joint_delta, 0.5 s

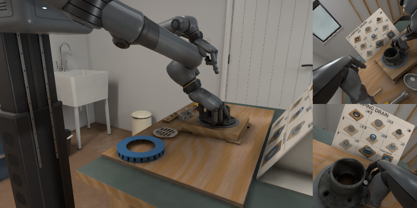R joints 68 -4 -85 43 -146 55 -76, 567 188 52, 5 24 -97, 96 -29 -2, 10, tips 17 28 108, 25 64 109, 6 44 75, -13 40 67. L joints -15 52 9 120 52 -64 5, 483 416 208, 1 -1 -100, -98 17 -1, 68, tips 17 12 122, 29 -101 125, 6 -44 75, -13 -40 66. Torso joints 859. Base. Camera 690 -535 319, -41 87 -27, 91 42 0

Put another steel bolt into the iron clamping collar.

R553664508760536600508499t500501500i500500500m500500500r500500500 L513546459478691483234464t500471486i498518490m500500499r500500500 B500500500
